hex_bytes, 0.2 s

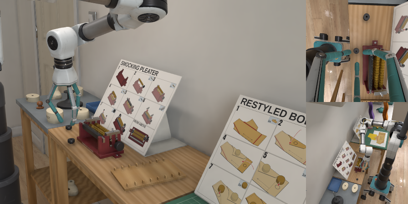R -292 406 1149, 1 99 17, 100 -2 7, 40, tips 0 -27 200, 23 13 200, -23 14 199. Camera 500, 1 28 96, 100 -3 0

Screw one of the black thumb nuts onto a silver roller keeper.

80081E8F483E6E56B1C4F800800800800800800800800800
